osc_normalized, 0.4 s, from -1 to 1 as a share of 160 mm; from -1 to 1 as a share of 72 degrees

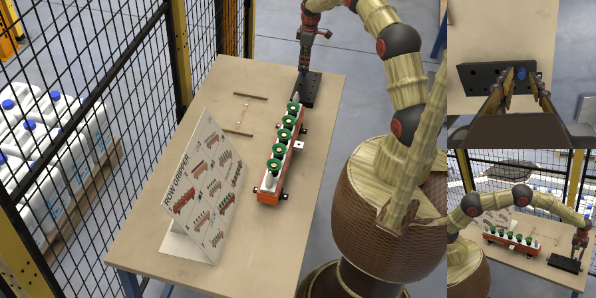R 624 -463 908, 1 0 -100, 34 -94 0, 34. Base. Camera -142 1054 2136, 44 -54 -72, -79 -61 -2

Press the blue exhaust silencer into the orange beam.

[0.001, 0.000, -0.075, 0.000, 0.000, 0.000, 0.49, 0.000, 0.000, 0.000]
